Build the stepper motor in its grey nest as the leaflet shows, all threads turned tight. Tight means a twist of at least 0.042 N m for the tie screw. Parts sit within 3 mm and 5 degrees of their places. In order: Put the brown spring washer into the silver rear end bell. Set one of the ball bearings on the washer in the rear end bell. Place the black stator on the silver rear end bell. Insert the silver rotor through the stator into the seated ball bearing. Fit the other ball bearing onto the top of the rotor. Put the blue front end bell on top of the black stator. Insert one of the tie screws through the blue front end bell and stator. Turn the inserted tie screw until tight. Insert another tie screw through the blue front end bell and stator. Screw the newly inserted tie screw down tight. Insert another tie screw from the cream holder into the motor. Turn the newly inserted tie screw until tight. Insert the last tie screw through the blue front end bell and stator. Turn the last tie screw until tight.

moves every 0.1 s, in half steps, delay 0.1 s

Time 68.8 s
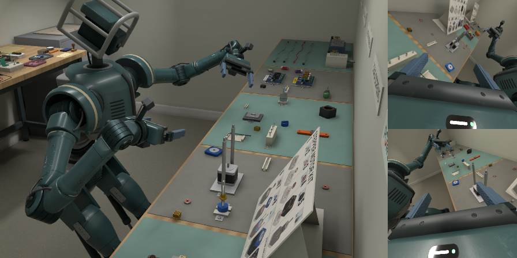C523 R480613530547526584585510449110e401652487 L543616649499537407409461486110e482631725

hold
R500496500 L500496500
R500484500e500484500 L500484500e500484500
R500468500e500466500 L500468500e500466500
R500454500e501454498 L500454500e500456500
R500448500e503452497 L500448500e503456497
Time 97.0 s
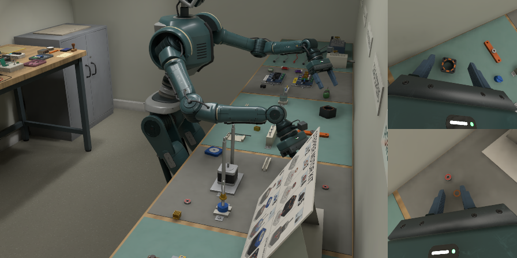C523 R595663552548574453430500428036e499627605 L651640705534574442414500450080e584614792

R501526487
R500522491498500499500
R500514496
R499510497
hold
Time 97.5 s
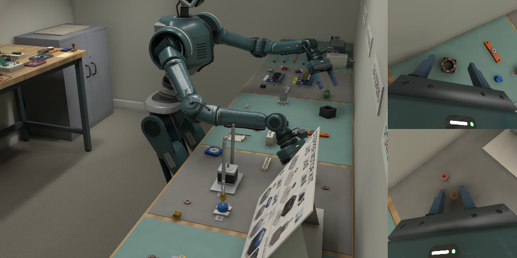C523 R595669549549573452430500428036e500628607 L651640705534574442414500450080e584614792

hold
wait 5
R500502500
R500504500
R500506500
R500508500
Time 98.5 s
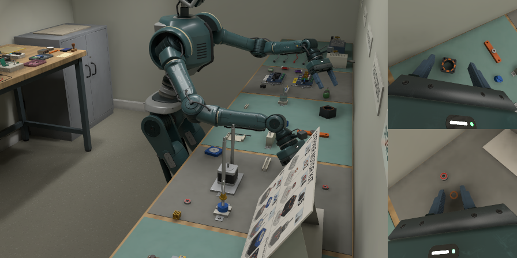C523 R595669549549573452430500428036e500628607 L651640705534574442414500450080e584614792

R500510500
R500510500502498501500
R498508499
hold
R498506499
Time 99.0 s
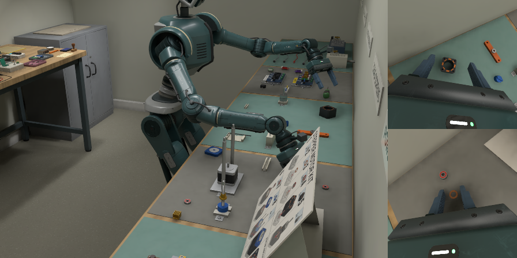C523 R595671549549573453431500428036e501629607 L651640705534574442414500450080e584614792

R498506499500502500474
hold
R500506500
hold
hold
hold
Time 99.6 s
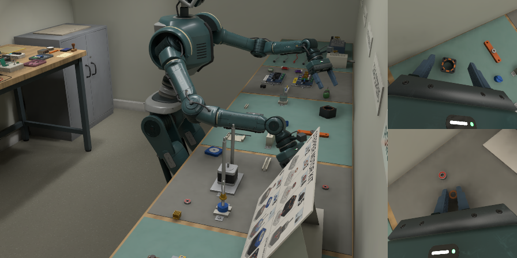C523 R595671549549573452430500428020e500629607 L651640705534574442414500450080e584614792

hold
hold
R501500503502498501500
R501492507
R504482517500494500500
R507472534500488500500
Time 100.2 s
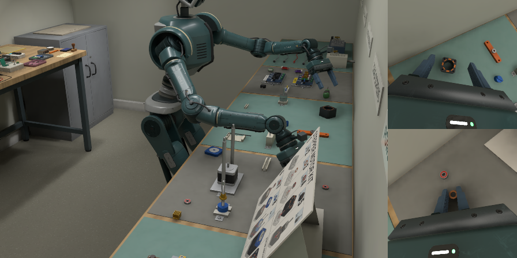C523 R595670550549574454431500428020e500629607 L651640705534574442414500450080e584614792

R509466554500480500500
R513464571500476500500
R515466587500470500500
R515470600500466500500
R512472608501462498500
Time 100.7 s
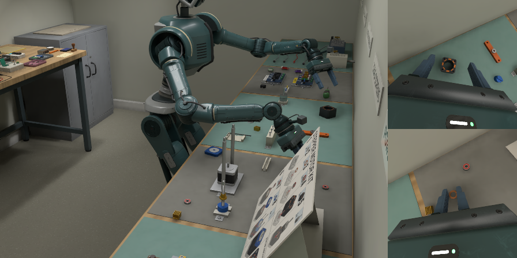C523 R598661568558573464448500415020e494629605 L651640705534574442414500450080e584614792

R509474609501462498500e482508501
R507476610500464500500
R504478611500464500500
R500482611502464501500
R495484611502464501500
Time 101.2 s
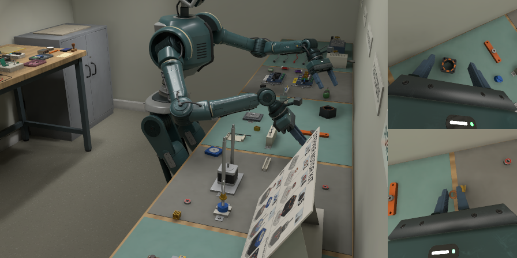C523 R599655597567573485479500402020e489630605 L651640705534574442414500450080e584614792

R493486612500464500500
R489486611500464500500
R484490611500464500500
R482494612501464498500
R478496610503464499500
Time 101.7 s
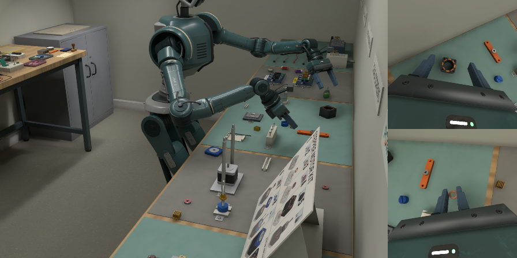C523 R596652627568573507511500401020e488631605 L651640705534574442414500450080e584614792

R474498611502462501500
R470500609500462500500
R468502608500464500500
R465504607500464500500
R460506607500464500500
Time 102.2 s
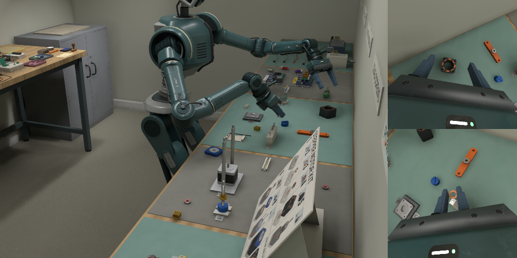C523 R588652656561573529543500410020e490634607 L651640705534574442414500450080e584614792

R456510605500462500500
R454512602502462501500
R451514598502464501500
R450516594500466500500
R456520581500468500500
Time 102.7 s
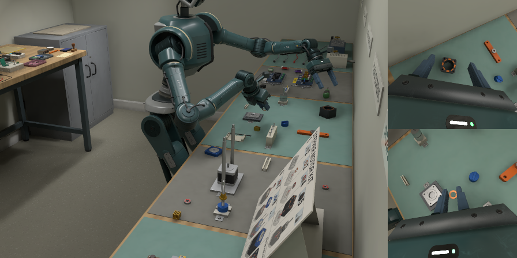C523 R575655683548573548570500429020e493638611 L651640705534574442414500450080e584614792

R462524568500472500500
R472524549500480500500
R480522531500488500500
R490518513
R496514505500498500500
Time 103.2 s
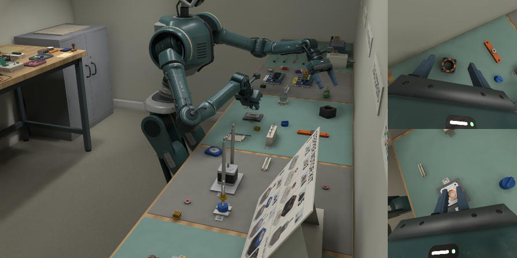C523 R567661697539573556583500444020e494642616 L651640705534574442414500450080e584614792

hold
hold
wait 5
R501504503
R502510505
R502516510
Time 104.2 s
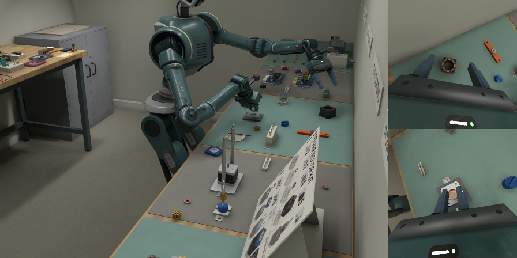C523 R567662697538573556583500444020e494643616 L651640705534574442414500450080e584614792

R502516512
R501514507
R501508503
R500504500
hold
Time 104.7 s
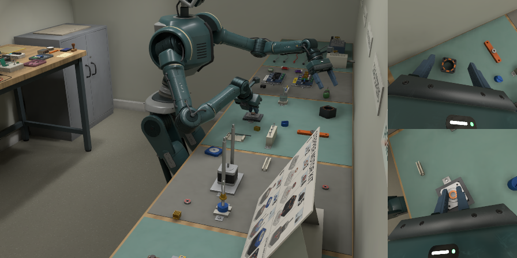C523 R567666699538573556583500444020e494644618 L651640705534574442414500450080e584614792

hold
R500500500
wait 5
R500502500
R500504500
R499506502
R500506500
R500506500
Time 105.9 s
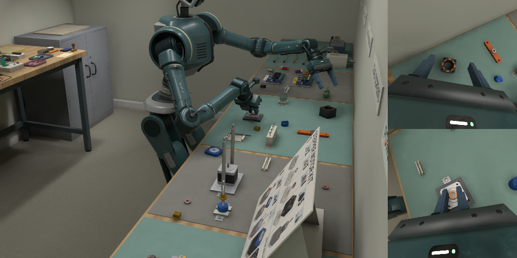C523 R567666699538573556583500444020e493644618 L651640705534574442414500450080e584614792

hold
hold
R500502500500500500510
R500502500500500500508
hold
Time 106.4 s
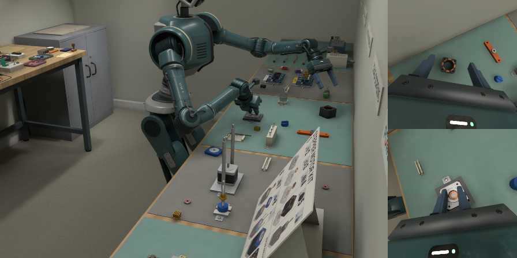C523 R567667699539573557583500444027e493645618 L651640705534574442414500450080e584614792

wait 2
R500496500
R500490500
R500480500
R500472500
R500474500
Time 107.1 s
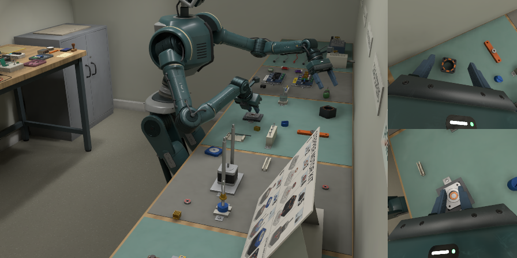C523 R567664699538573556583500444028e494644618 L651640705534574442414500450080e584614792

R500482500
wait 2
R499500502
hold
R500500500
hold
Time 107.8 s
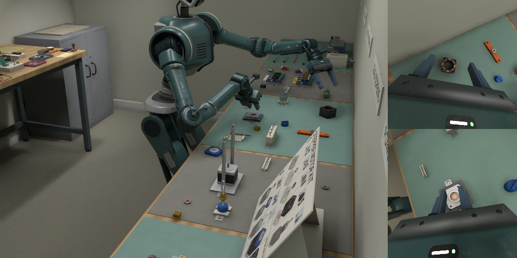C523 R567661699538573556583500444028e495643617 L651640705534574442414500450080e584614792

hold
R507498490500504500514
R517496477500508500500
R526496459500514500500
R535494445500520500500
R544492428500528500500
R553490414500532500500
